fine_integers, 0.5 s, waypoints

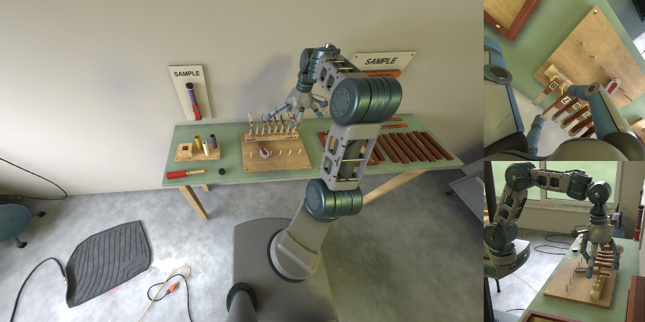R 599 -80 131, 1 0 -100, -6 100 0, 160, tips 0 -126 136, 21 0 160, 0 124 138, -74 0 161. Base. Camera 12 163 646, 57 0 -82, -1 -100 0
59851,-8030,13094,-1008,31289,8,16040,0,-12629,13581,2141,0,16003,0,12376,13758,-7400,0,16056,0,0,0

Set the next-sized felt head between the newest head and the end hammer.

59912,-7937,12405,-997,31288,6,16040,0,-12637,13586,1059,0,15574,0,12578,13557,-6287,0,16165,7,0,1
